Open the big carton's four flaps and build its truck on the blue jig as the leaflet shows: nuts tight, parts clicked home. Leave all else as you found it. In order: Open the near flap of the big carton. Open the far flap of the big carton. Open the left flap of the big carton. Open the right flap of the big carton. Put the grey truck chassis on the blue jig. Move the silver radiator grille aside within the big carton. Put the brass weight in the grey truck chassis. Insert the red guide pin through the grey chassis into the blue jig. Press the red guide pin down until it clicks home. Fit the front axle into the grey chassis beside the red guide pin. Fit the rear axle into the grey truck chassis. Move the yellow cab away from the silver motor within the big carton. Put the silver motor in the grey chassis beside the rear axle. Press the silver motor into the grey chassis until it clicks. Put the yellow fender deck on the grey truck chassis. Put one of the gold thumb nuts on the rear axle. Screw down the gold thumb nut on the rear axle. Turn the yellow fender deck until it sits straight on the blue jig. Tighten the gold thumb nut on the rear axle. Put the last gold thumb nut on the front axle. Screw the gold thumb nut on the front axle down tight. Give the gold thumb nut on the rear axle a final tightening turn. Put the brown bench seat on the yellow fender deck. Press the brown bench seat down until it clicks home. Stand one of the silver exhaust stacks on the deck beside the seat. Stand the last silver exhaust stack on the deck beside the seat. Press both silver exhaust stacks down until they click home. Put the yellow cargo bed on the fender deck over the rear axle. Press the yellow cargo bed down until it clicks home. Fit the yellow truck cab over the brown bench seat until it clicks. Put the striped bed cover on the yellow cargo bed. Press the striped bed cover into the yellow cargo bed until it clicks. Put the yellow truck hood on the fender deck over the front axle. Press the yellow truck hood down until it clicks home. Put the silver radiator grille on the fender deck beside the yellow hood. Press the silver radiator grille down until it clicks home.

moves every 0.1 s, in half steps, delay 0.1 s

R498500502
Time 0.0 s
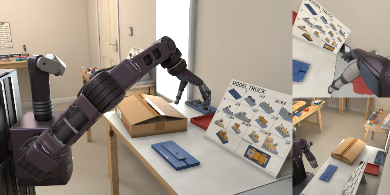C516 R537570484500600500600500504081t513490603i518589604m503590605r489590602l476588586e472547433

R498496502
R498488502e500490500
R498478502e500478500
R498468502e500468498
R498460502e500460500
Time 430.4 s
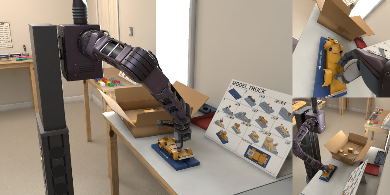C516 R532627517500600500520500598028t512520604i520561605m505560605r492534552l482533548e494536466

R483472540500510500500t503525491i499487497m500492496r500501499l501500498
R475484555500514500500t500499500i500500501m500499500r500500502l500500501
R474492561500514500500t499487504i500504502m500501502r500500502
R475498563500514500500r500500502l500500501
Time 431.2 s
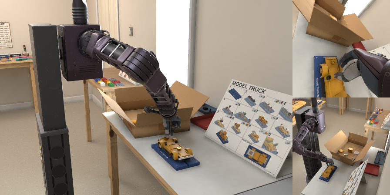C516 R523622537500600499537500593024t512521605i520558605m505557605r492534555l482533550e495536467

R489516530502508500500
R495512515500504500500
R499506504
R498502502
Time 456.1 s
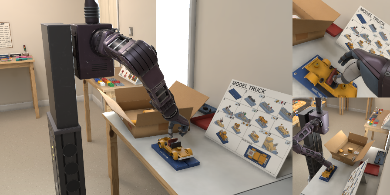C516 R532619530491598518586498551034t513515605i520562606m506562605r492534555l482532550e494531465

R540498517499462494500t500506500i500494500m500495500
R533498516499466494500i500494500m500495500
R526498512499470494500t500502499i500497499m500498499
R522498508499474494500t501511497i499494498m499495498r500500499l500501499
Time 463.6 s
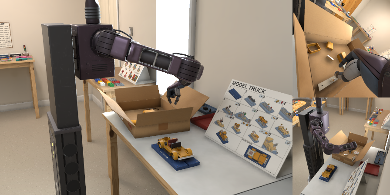C516 R534607602497600501418497557009t513524604i513554605m505536562r492534555l482533550e539552529

R504556579499484496500i500501500
R500560547499490496500
R499550518
R498528502
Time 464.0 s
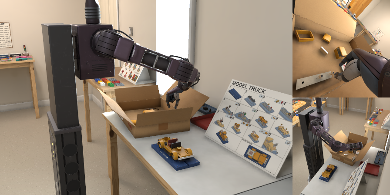C516 R535619618499600500411499547012t512522605i513556606m505537562r492534555l482533550e536558550

hold
hold
R498500500500500500500
hold
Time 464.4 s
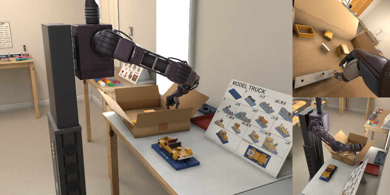C516 R535623619500600500411500546012t512522605i513557606m505537562r492534555l482533550e535560552

hold
hold
R498506500
R500516498
R500534498
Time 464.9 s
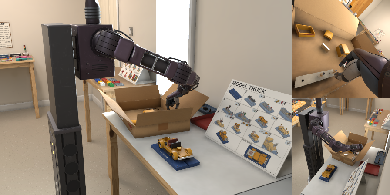C516 R535624619500600500411500546012t512522605i513557606m505537562r492534555l482533550e535560552

R498546500
R496544503500500498500
R496532503
R498518500
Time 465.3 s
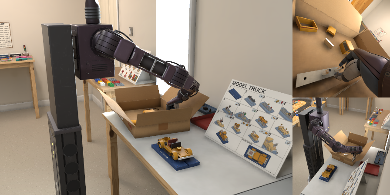C516 R535632618500600500411500546012t512522605i513557606m505537562r492534555l482533550e532564555

hold
hold
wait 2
Rt500507500i500494500
hold
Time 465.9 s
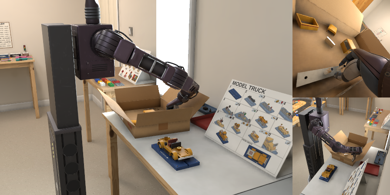C516 R535634618500600500411500546012t512522605i513557606m505537562r492534555l482533550e531565555

Ri500494500
Rt500506500i501493500
Rt500506500i501494500
Rt500506500i501493500
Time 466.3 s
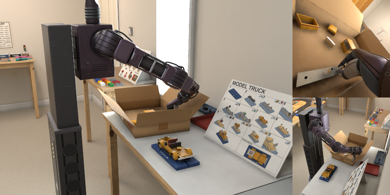C516 R535634618500600500411500546001t512529605i513549606m505537562r492534555l482533550e531565555

Rt501504498i501495498
Rt501509496i501490496m500500498r500500498l501500498
Rt501510495i502489495m500500497
Rt501511496i502489496r500500497
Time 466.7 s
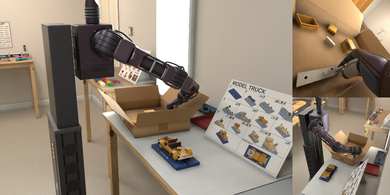C516 R535634618500600500411500546000t512530605i513548606m505537561r492534555l482533550e531565555

Rm500500497l501500498
Rm500500497r500500498
hold
Rm500500497r500500498l500500498
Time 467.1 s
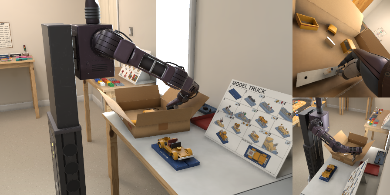C516 R535634618500600500411500546000t512531604i514548606m505537558r492534552l483533547e531565555

R498482500
R498452498e521472480
R497428484t502510497m500500498r500500498l500500498e529458458
R495420462500502500500e531456436
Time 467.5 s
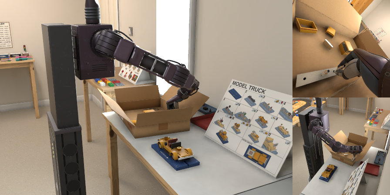C516 R535628618501600500411501546000t512531604i514548606m505537555r492534551l482533546e533563553

R496420442500504500500
R493424426500504502500m500501498r500501498l500501499
R492428418500504502500
R493430416498504502500e505458404
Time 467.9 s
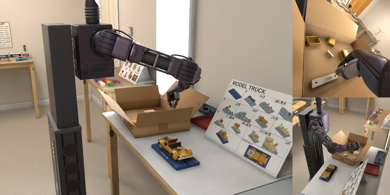C516 R535611605501600501413500548000t513530604i514548606m505538553r492534548l482534544e538554537

R493434414498504500500e502444408
R492440410498504502500e493444406
R491454404500506502500r499501499l500501499e481458402
R492470398500506502500
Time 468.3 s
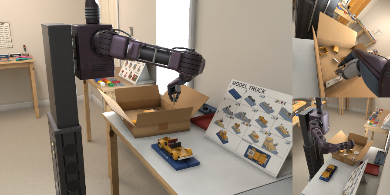C516 R534599587501600500414501551000t513530604i514548606m505538552r492535548l482534544e539544517

R493488394498506502500
R491510394498504500500
R492530398498504500500
R493544402498506500500
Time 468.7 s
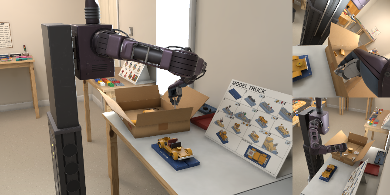C516 R532598565501600501416500555000t513530604i514548606m505538552r491535547l482535543e531540497

R494552408
R494556410500504500500
R493558414500504500500
R493556424500504500500
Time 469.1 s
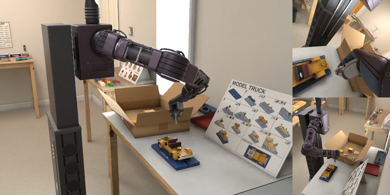C516 R531609545500600501418500558000t513530604i514548606m505538552r491535547l482535543e520540484

R497552446498504500500
R497548474
R499534496
R501516504
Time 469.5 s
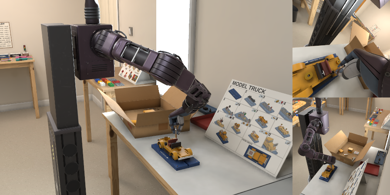C516 R531619535500600500420500559000t513530604i514548606m505538552r491535547l482535543e516542480

R500504502
hold
R498500502
R498500502
hold
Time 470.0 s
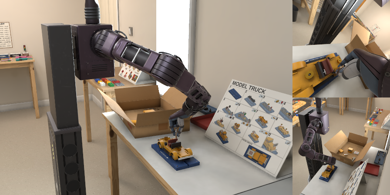C516 R531621535500600500420500560000t513530604i514548606m505538552r491535547l482535543e516543480

hold
R499500504495500505500
R501502504492500512500
R501506504494500509500
R501508504
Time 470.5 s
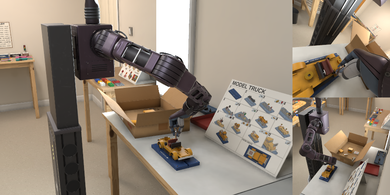C516 R531621535496600497420499559000t513530604i514548606m505538552r491535547l482535543e518544482

R498506502
hold
Rt503510497r500501500
hold
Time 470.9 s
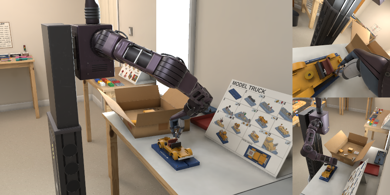C516 R531622536495600496420498559000t513530604i514548606m505538552r491535547l482535543e519545483

hold
hold
hold
R500504502
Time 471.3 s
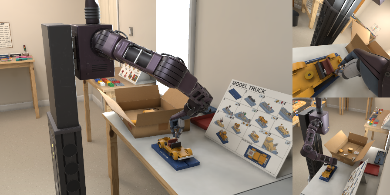C516 R531622536495600496420498559000t514530604i514548606m505538552r491536547l482535543e519545483

R500506502
R500506502
R498504502
R498504502
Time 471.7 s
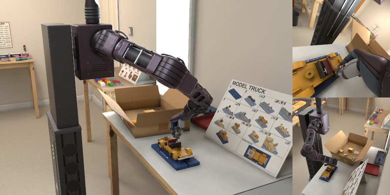C516 R531623536495600496420498559000t514530604i514548606m505538552r491536547l482535543e519545483

Rt500510497
hold
hold
hold
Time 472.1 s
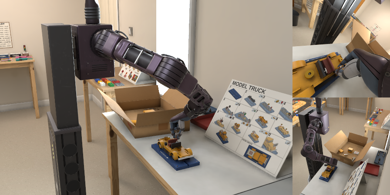C516 R531624536495600496420498559000t514530605i514548606m505538552r491536547l482535543e519546484

Rt501505499i501494499
Rt501500500i500499500
Rt500498500i500502500
Rt500496500i499504499
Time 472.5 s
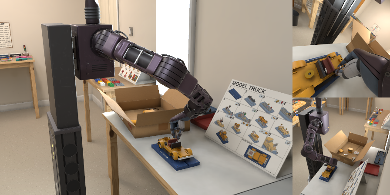C516 R531624536495600496420498559001t514530605i514548606m505538552r491536547l482535543e519546484

Rt499494499i499507499m500500502r500500501l500500501
Rm500497504r500497503l501498502
Rt499497500i499504500m500500505r500499504l500498504
Ri500501500m500498504r500499503l500499503
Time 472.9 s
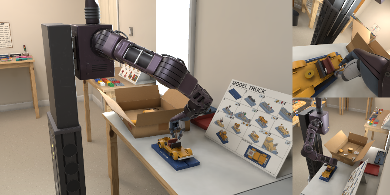C516 R531624536495600496420498559009t513524604i513554605m505537554r491535548l482535544e519546484

Rm500500505r500500505l500500502
Rt500501500i500499500m500500504l501500504
Rm500501504r500499504
Rm500500502r500500502l501499502
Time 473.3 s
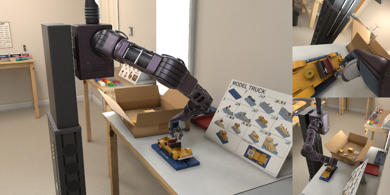C516 R531624536495600496420498559010t512523605i513555605m506536560r492534553l482533547e519546484

R498488500m500500502l500500501
R498468500
R498456502
R498452502
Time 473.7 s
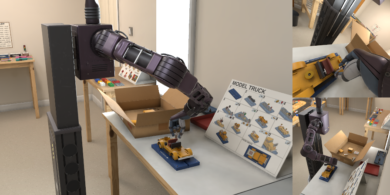C516 R531621536495600496420498559009t513524605i513555605m506536562r492534555l482533550e518544483

R498464502
R500480500
hold
R498498502
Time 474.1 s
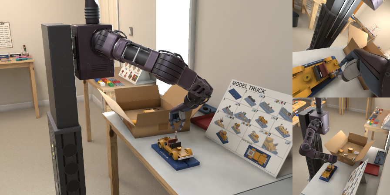C516 R531614536495600496420498560009t513524605i513555605m506536562r492534555l482533550e517541481

hold
hold
hold
R500480524t500498500i500502500
R503462550502498498500
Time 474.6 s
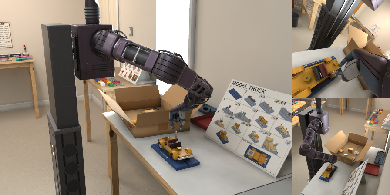C516 R531614536495600496420498559009t513524605i513555605m506536562r492534555l482533550e517541481

R508454578502494498500e534494533
R509456596502494498500
R511456606502494498500
R509460606502494498500
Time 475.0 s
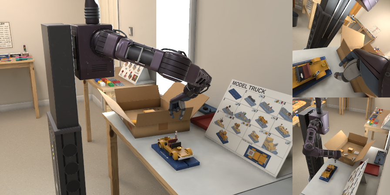C516 R533605550496600497418499557012t512522605i513556605m506536563r492534555l482533550e524541487

R509472608502494500500e552494578
R510486612502494498500e553490590
R509506610502494498500
R507524608504494497500
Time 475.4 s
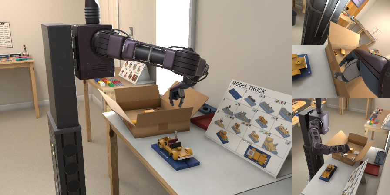C516 R535600573498600497415499553012t512522605i513557605m506536563r492534555l482533550e535541504

R508544600504494497500
R507560594504494497500
R505568588504494497500
R506570582502494498500e494542594
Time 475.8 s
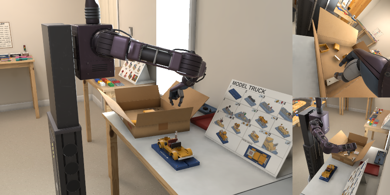C516 R537608594498600499413499549012t512522605i513557605m506536563r492534555l482533550e540547525

R506564566e490534579
R502554546501498496500e488530557
R500536522e491520528
R499514506502500498500e497506509
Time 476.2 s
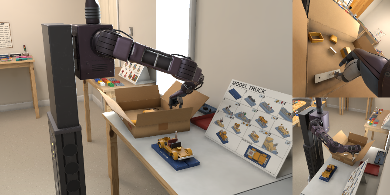C516 R538621608499600499411500546012t512522605i513557605m506536563r492534555l482533550e538555543

R498504500
R498500500
hold
hold
R498506498
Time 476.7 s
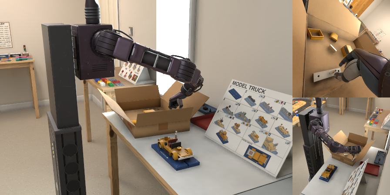C516 R538623609500600500411500546012t512522605i513557605m506536563r492534555l482533550e537556544

R498516498
R498534498
R498546500
R496546503
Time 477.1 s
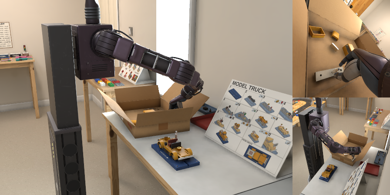C516 R538628609500600500411500546012t512522605i513557605m506536563r492534555l482533550e537558545

R498534502
R498518500
hold
hold
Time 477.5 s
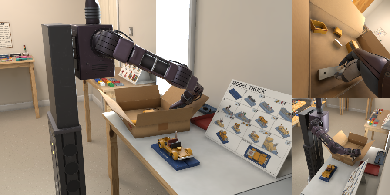C516 R538634609500600500411500546012t512522605i513557605m506536563r492534555l482533550e534562547

hold
Rt500503500i500497500
Rt500506500i500495500
Ri500495500
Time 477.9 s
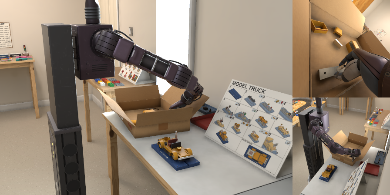C516 R538634609500600500411500546010t513523605i513555606m506536563r492534555l482533550e534562547

Rt500505500i500494500
Rt500505500i501494500
Rt500505500i501494500
Rt500505500i501496500
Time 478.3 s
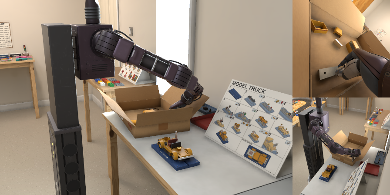C516 R538634609500600500411500546001t513529605i513549606m506536563r492534555l482533550e534562547

Rt500503499i500495499
Rt501507497i501491496m500500498r500500498l500500499
Rt501509496i502489495m500500497l501500498
Rt501511497i502489496r500500497
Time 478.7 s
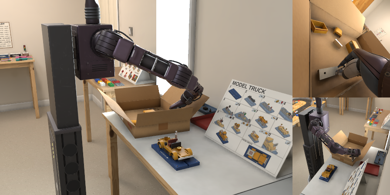C516 R538634609500600500411500546000t513530605i513548606m506536562r492534555l482533549e534562547

Rt501511497i502489497m500500497l501500498
Rm500500497r500500498l501500498
Rr500500498
Rm500500497r500500498l500500498
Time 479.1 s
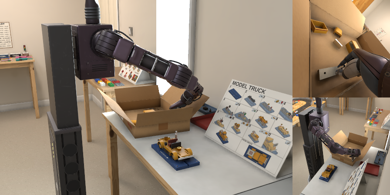C516 R538634609500600500411500546000t512531605i514548606m506537558r492534552l483533547e534562547

hold
R498490500m500500497r500500498l500500498
R496460499
R494430491500504500500e521458460
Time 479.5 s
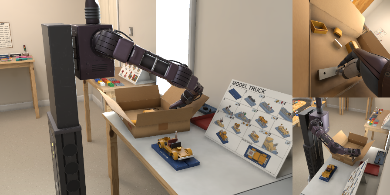C516 R538632609500600500411500546000t512531605i514548606m506537555r492534550l482533545e534562547

R491412471500514500500t502510497m500501498r500501498l500501499e527444432
R485410450500524500500
R480412432500530500500
R478416423500534502500
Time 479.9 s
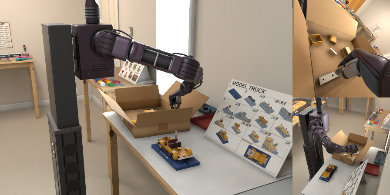C516 R537615601501600500418501557000t513531605i514548606m506538553r492534548l482534544e539552533

R478422419500536502500
R478432419500536502500
R477448417498538502500
R477464415498538502500
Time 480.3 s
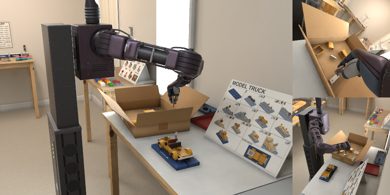C516 R532600584501600501435500576000t513531605i514548606m506538553r492534548l482534544e536542508

R476482413500540502500
R476498411500540502500
R476514413500538502500
R477526415498538500500
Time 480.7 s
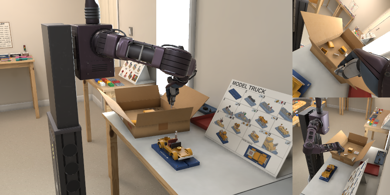C516 R528597565500600501459499591000t513531605i514548606m506538553r492534548l482534544e523537486

R477538415498538500500
R479546414500538500500
R478550412500538502500
R477550415500538500500
